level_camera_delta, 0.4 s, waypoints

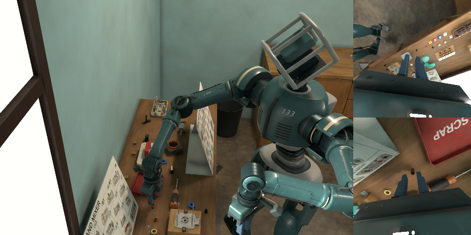R -85 1219 1145, 0 100 2, 42 -2 91, 24. L 216 904 740, 0 100 0, -75 0 -66, 16. Base. Camera 1275, 1 56 83, 100 -2 0

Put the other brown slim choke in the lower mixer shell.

R502526501499499501500 L500500500
